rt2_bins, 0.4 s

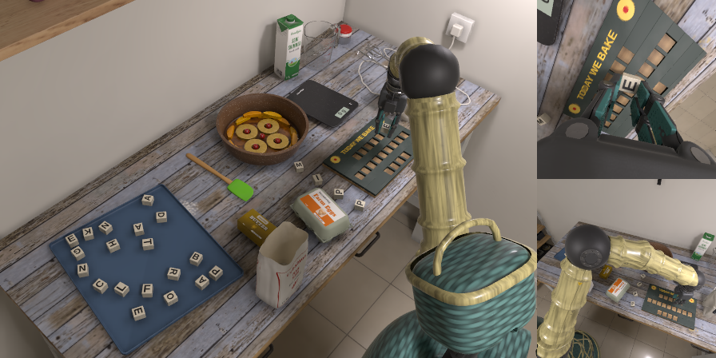R 453 -778 103, 1 1 -100, -99 -12 -1, 27. Base. Camera 147 506 1217, 33 -59 -74, -85 -52 4

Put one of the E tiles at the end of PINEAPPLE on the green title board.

0 100 76 124 127 129 83 255 128 128 128
